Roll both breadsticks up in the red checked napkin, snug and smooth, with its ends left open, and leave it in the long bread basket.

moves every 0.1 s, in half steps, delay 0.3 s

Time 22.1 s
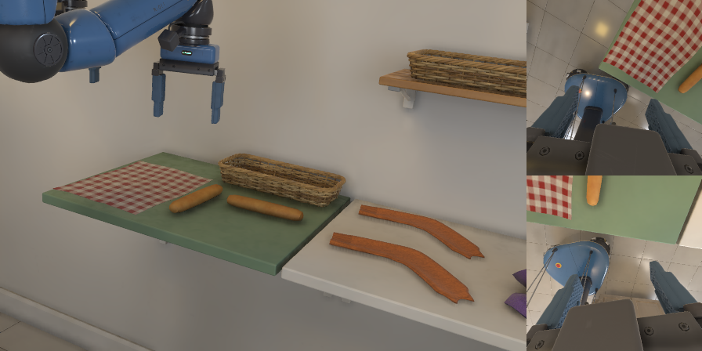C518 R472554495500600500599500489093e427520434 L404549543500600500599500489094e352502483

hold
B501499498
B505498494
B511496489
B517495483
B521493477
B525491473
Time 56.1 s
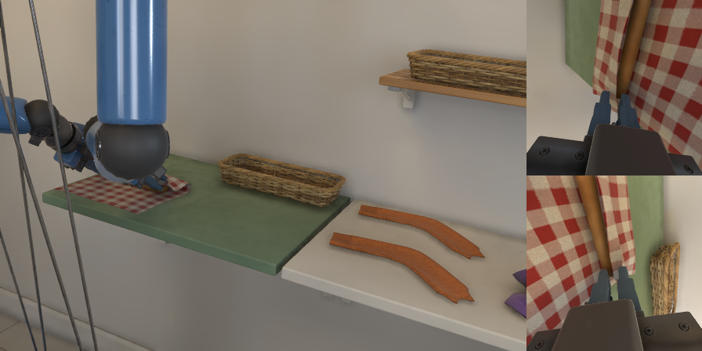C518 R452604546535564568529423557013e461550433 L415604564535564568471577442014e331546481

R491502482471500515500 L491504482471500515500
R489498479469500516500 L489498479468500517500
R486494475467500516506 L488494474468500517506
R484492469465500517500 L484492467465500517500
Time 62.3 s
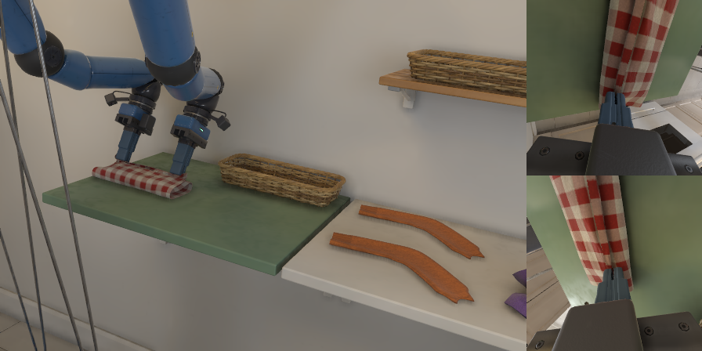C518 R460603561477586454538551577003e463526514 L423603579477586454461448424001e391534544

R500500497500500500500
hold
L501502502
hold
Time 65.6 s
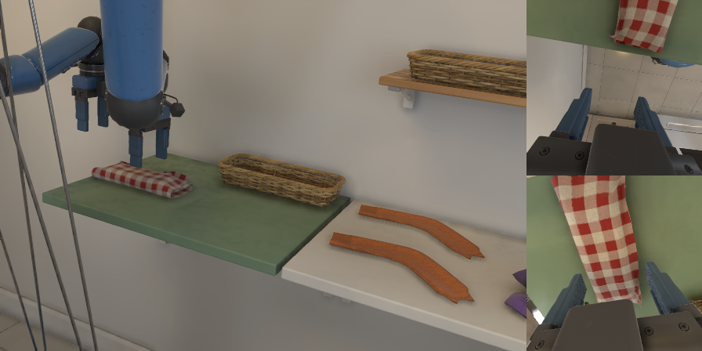C518 R440598563501600500545500589093e450546484 L401586590500600500455500411060e368549520

L500500500
hold
R500502500
R499510498
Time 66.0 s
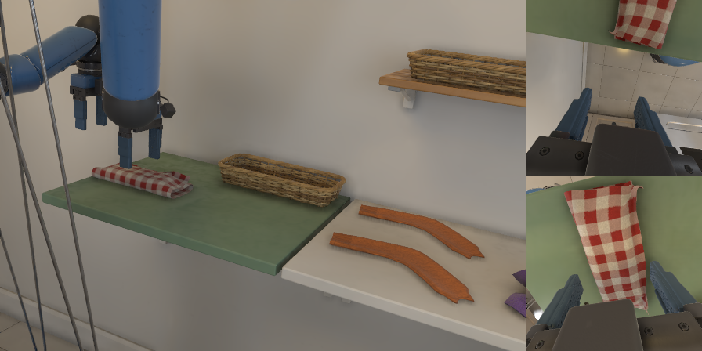C518 R438598563500600500545500589093e449545484 L401586590500600500455500411060e368549520

R500522497
R499534496
R500538497
R499534498
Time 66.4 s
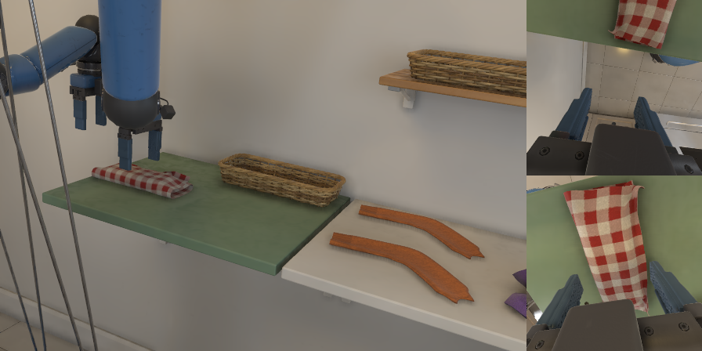C518 R438601563500600500545500589093e449546484 L401586590500600500455500411060e368549520

R500528500
R500516500
hold
hold
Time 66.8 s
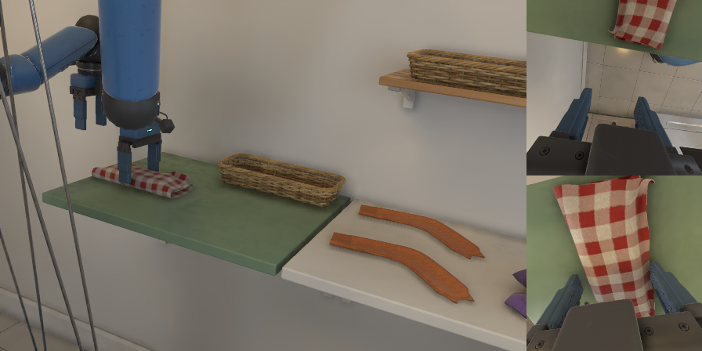C518 R437608562500600500545500589093e449546483 L401586590500600500455500411060e368549520

R500498500500500500479
R500500500
hold
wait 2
R500500500
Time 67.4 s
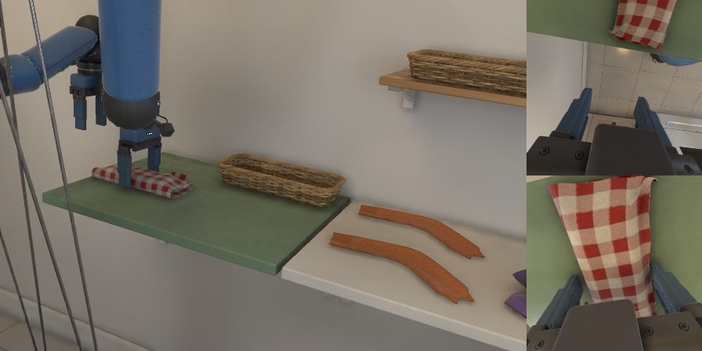C518 R438609562500600500545500589086e449546483 L401586590500600500455500411060e368549520

hold
hold
R501500502
hold
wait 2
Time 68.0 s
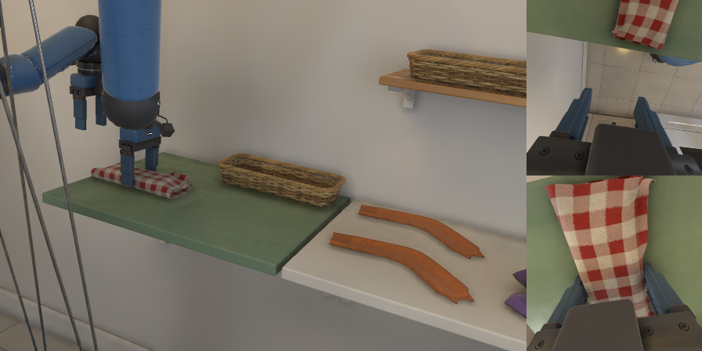C518 R438609562500600500545500589074e449546484 L401586590500600500455500411060e368549520

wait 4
R501492502
R501480502
R510462503
R521448501
R541440504
